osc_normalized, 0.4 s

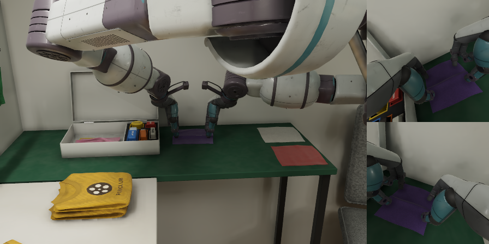R 738 -132 26, 9 26 -96, 90 -43 -3, 26, tips 21 26 153, 22 91 155, 9 54 92. L 791 -22 27, -12 -17 -98, -90 43 4, 26, tips 21 -26 153, 22 -90 154, 8 -54 93. Base. Camera -345 500 519, 84 -41 -35, -44 -90 -1

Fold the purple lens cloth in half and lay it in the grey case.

[-0.001, -0.002, -0.016, 0.010, 0.011, 0.000, 0.55, 0.000, 0.000, 0.000, 0.000, 0.000, 0.000, 0.000, 0.000, 0.000, -0.013, 0.003, -0.020, 0.010, 0.012, -0.007, 0.55, 0.000, 0.000, 0.000, 0.000, 0.000, 0.000, 0.000, 0.000, 0.000, 0.000, 0.000, 0.000]
